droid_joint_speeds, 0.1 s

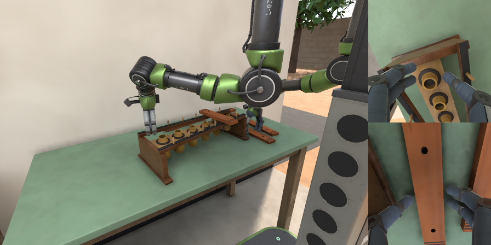R joints -5 -6 83 41 -77 83, 398 -120 21, 0 0 -100, 3 -100 0, 55, tips 0 -37 145, 12 36 147, -12 36 147. L joints 46 -8 109 35 -82 120, 381 440 172, 0 0 -100, 96 -27 0, 44, tips 0 31 146, 12 -30 147, -12 -30 147. Torso joints 797. Base. Camera -305 623 475, 84 -40 -38, -45 -89 -4

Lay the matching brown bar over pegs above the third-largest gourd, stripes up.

[0.00, 0.00, 0.00, 0.00, 0.00, 0.00, 0.56, 0.000, 0.000, 0.000, 0.000, 0.000, 0.000, 0.000, 0.000, 0.000, 0.00, 0.00, 0.00, 0.00, 0.00, 0.00, 0.65, 0.000, 0.000, 0.000, 0.000, 0.000, 0.000, 0.000, 0.000, 0.000, 0.000, 0.000, 0.000, 0.00]
